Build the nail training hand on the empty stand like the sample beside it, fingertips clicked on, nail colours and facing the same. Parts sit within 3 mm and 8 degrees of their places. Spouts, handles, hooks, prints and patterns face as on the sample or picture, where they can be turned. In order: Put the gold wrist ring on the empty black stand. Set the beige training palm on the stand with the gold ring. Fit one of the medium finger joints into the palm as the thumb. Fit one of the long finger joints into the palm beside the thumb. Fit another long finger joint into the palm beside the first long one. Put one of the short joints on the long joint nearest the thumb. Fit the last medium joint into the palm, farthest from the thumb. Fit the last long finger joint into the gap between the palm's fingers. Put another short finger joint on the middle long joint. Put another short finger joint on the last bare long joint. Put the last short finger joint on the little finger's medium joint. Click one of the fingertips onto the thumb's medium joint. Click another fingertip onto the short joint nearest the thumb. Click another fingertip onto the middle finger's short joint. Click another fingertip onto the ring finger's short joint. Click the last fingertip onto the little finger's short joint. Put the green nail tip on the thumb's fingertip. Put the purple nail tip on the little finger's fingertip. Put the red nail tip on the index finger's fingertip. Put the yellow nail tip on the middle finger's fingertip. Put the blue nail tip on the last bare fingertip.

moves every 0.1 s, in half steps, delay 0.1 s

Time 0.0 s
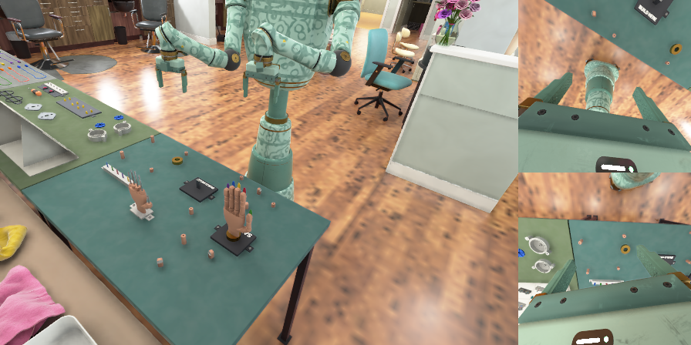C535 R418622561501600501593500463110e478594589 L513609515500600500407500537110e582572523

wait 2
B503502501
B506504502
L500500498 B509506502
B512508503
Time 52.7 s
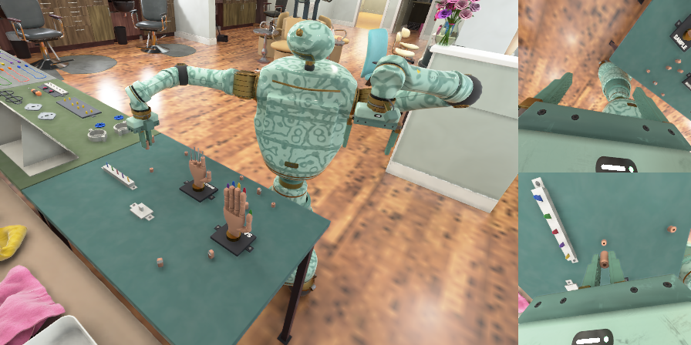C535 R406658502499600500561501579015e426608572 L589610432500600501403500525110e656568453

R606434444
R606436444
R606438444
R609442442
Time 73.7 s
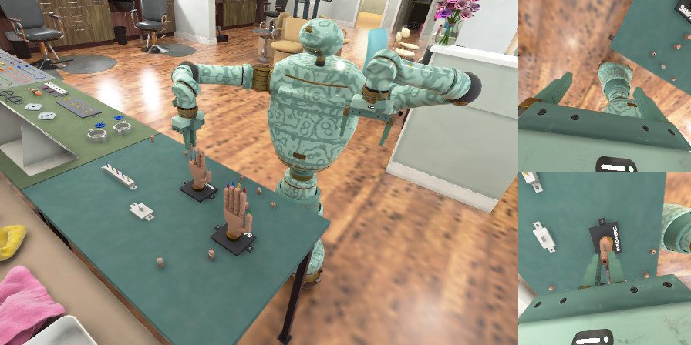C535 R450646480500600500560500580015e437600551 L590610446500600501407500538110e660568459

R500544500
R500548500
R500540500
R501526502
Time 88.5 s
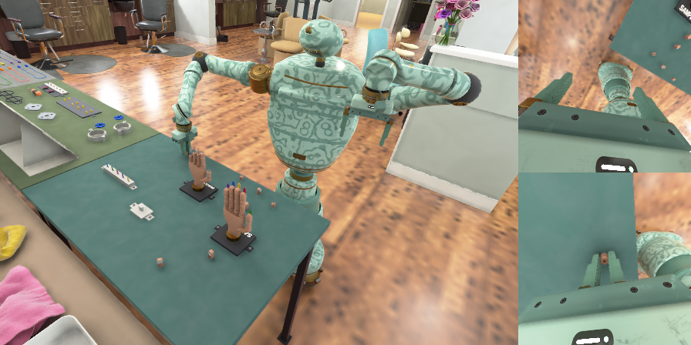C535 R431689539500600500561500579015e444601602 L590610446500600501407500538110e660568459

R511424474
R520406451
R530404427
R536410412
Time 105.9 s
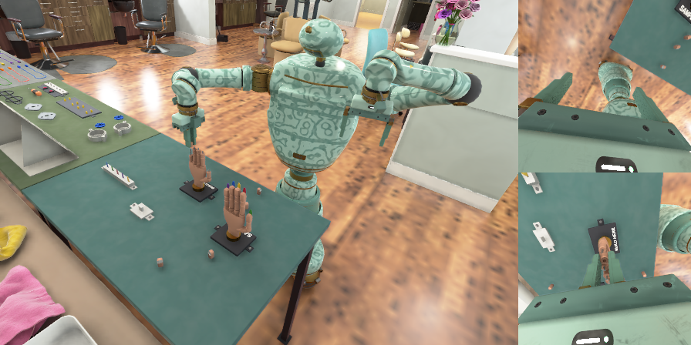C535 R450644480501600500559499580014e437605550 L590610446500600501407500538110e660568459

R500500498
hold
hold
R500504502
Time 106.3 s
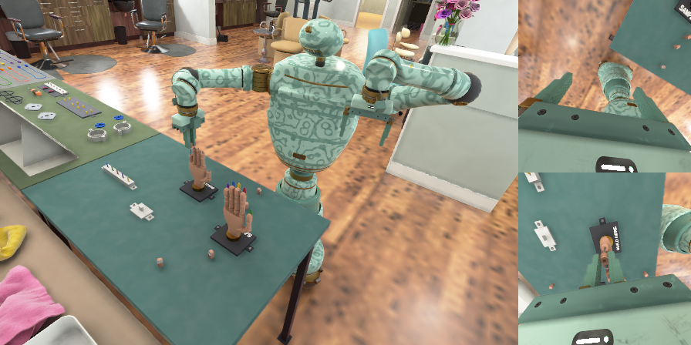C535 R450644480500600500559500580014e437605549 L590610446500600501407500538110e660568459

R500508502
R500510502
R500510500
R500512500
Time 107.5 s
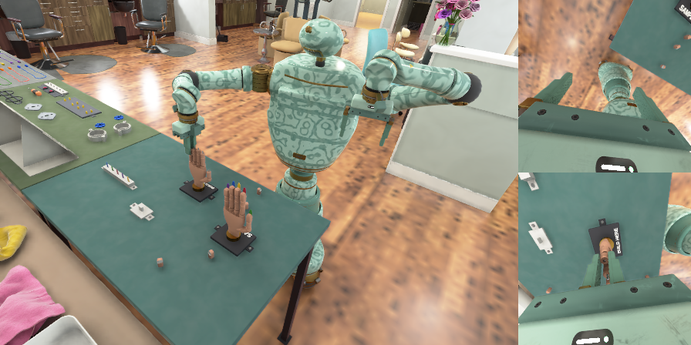C535 R450651480500600500559500580014e437609550 L590610446500600501407500538110e660568459

R502508500
hold
hold
hold
R500500500500500500515
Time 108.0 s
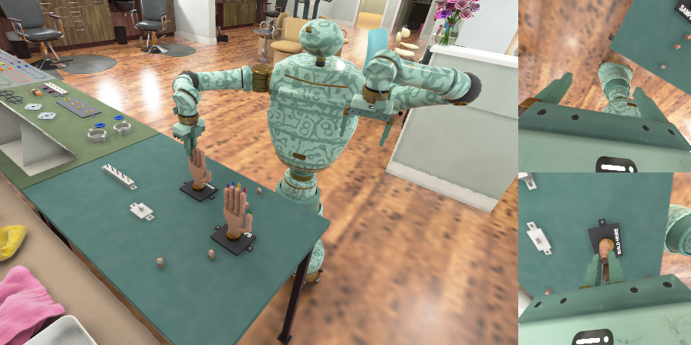C535 R450652480500600500559500580014e437609550 L590610446500600501407500538110e660568459

hold
hold
hold
R501488502
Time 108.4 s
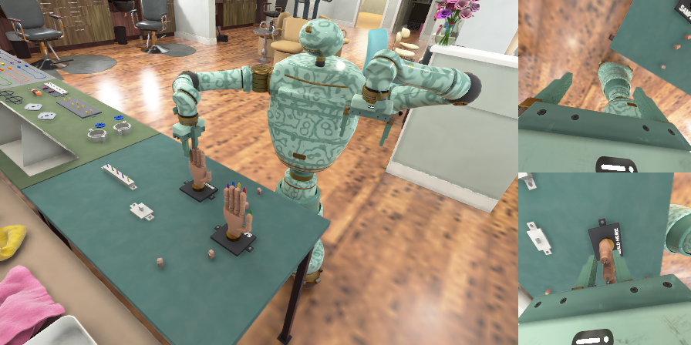C535 R450653480500600500559500580029e437609550 L590610446500600501407500538110e660568459

R501466502
R513436499500504500500
R533406498500512500500
R567418496500526500503
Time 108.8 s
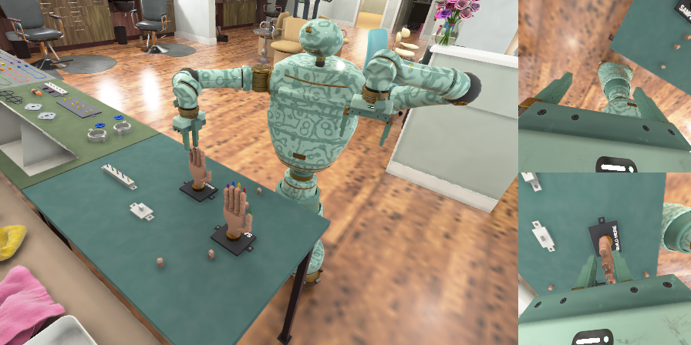C535 R453640480500600500562500578029e438603548 L590610446501600501407500538110e660568459

R603468492500540500500
R622524491502552500500
R617560492500564498500
R609580492500568498500
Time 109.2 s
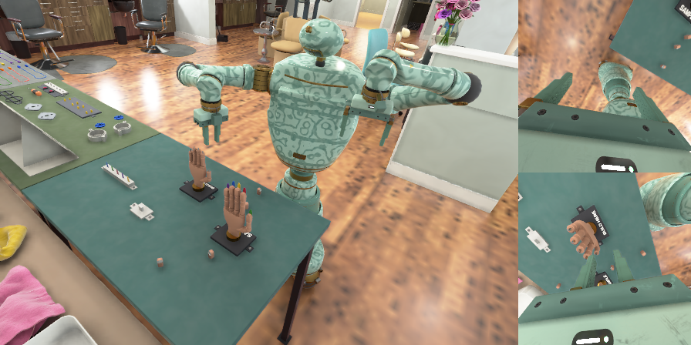C535 R476642478499600500586500551032e440598540 L590610446501600501407500538110e660568459

R604592495499566498500e521534446
R602596494499562498500
R603596492499560498500
R603598492499558498500
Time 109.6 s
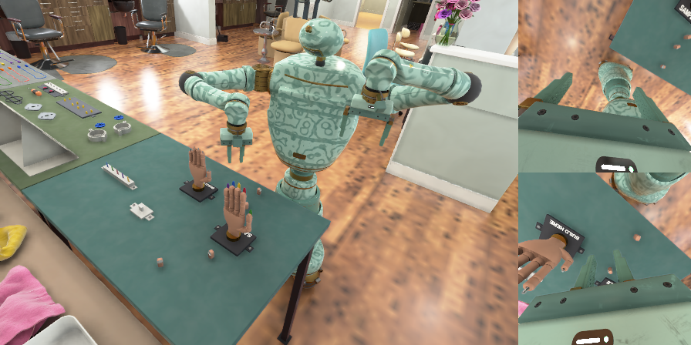C535 R497661476500600500600500507032e446605527 L590610446501600501407500538110e660568459

R600596494499558498500
R586582494499550498500
R564560497498536500500
R539536499498522500500
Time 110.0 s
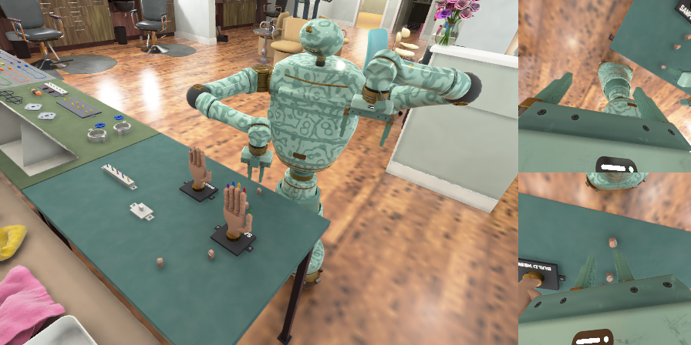C535 R514678475500600500596500472032e455612515 L590610446500600501407500538110e660568459

R516516500
R504504499
hold
hold
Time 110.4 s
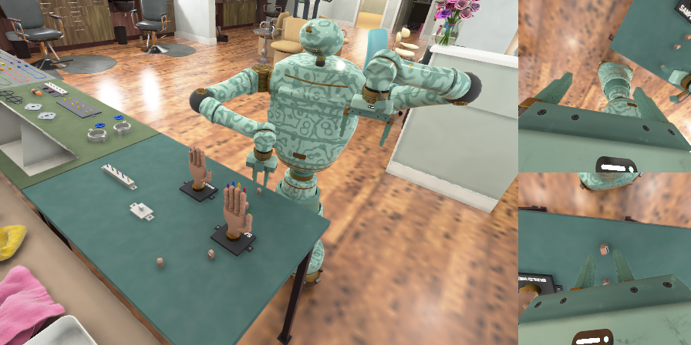C535 R517680474500600500595500468032e457614513 L590610446500600501407500538110e660568459

R500510502
R500520502500498500500
R500534502
R500540500
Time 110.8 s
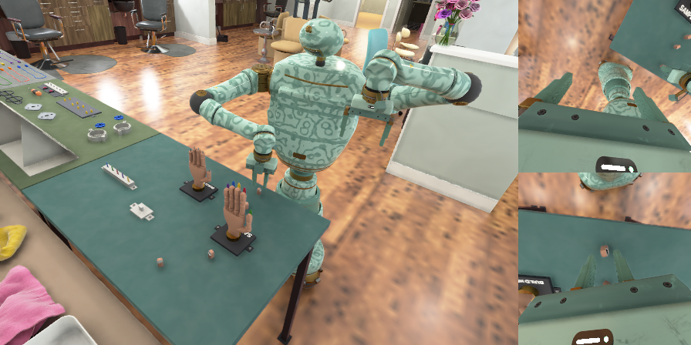C535 R516684475500600500595500469032e457616514 L590610446500600501407500538110e660568459

R502538500
R500526500
R500514502e501518504
hold
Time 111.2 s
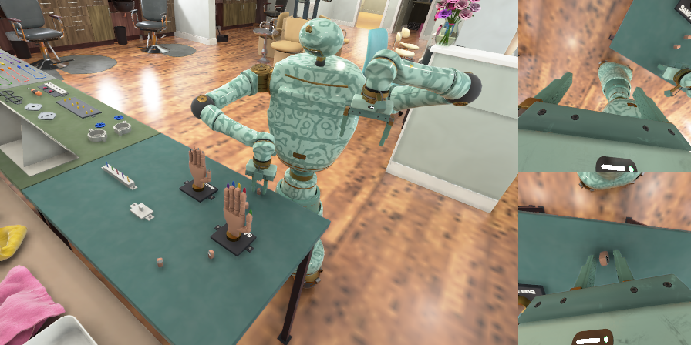C535 R517690474500600500595500469032e458621514 L590610446500600501407500538110e660568459

hold
hold
R500498500500498500468
hold
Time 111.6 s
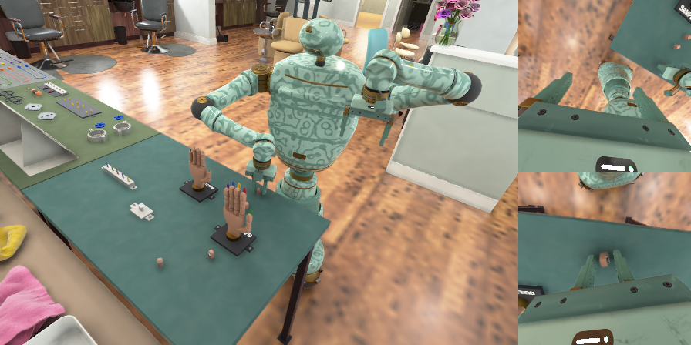C535 R516690475500600500595500469017e458621514 L590610446500600501407500538110e660568459

hold
hold
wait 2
R496478501
R488454499500496500500
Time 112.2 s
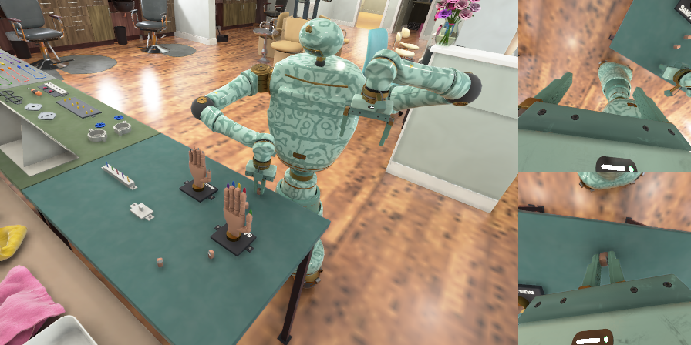C535 R516689475500600500595500470015e457620514 L590610446500600501407500538110e660568459

R463438493500472500500
R433430490500444500500
R407424486500426500500
R395422485502418500500
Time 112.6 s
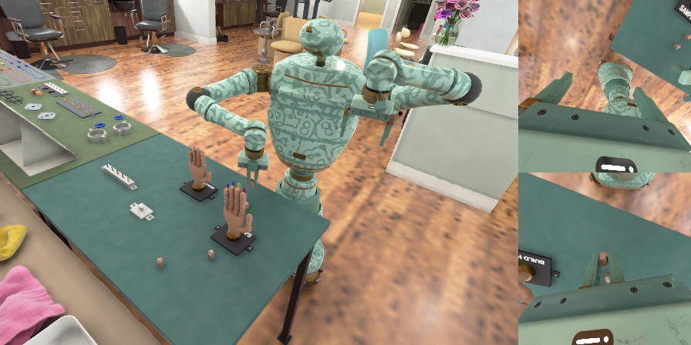C535 R503674472501600499600499504015e450612522 L590610446500600501407500538110e660568459

R395426483501414502500
R399432484500412502500
R399442484500420502500
R401452484500432500500
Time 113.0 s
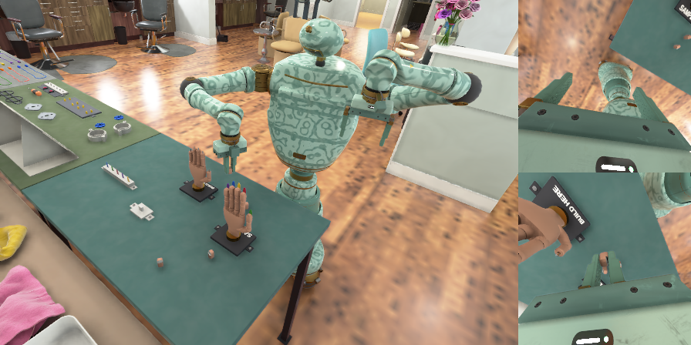C535 R482660469501600500580500561015e444608531 L590610446500600501407500538110e660568459

R417470486500448502500
R439486489500464502500
R468496496500482502500
R490500500e500510500
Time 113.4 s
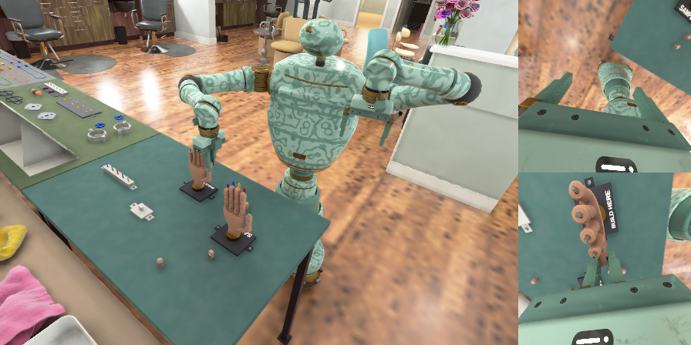C535 R468656467501600500560500580015e442608534 L590610446500600501407500538110e660568459

hold
hold
R502500500500500500500
R502504500500498500500
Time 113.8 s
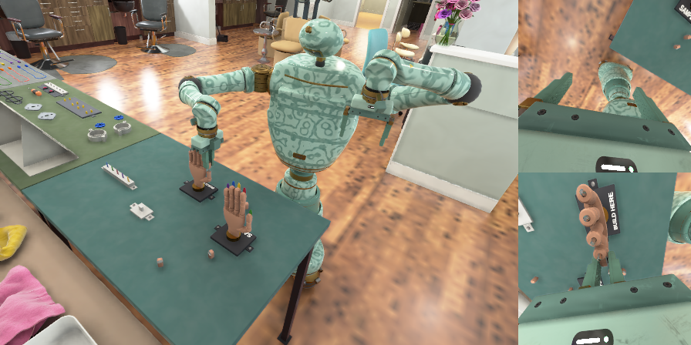C535 R468656467501600500560500580015e442609534 L590610446500600501407500538110e660568459

R502508500499498498500
R502510500
R500510502
R502508500501500502500
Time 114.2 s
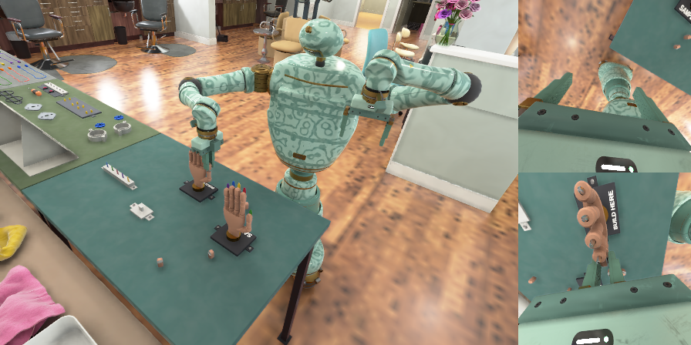C535 R468658467502600499559500581015e442611535 L590610446500600501407500538110e660568459

R504506499503500505500
R505506497505500505500
R505506497505500505500
R504508499
